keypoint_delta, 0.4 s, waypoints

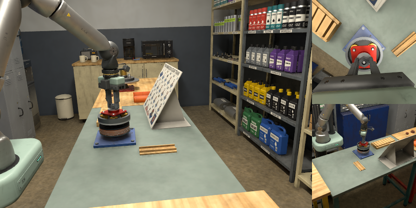R -188 277 1013, 0 100 0, 81 0 -58, 30. Base. Camera 1247, -1 26 96, 100 3 0

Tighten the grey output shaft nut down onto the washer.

R500498501488500503513500494 B500500500
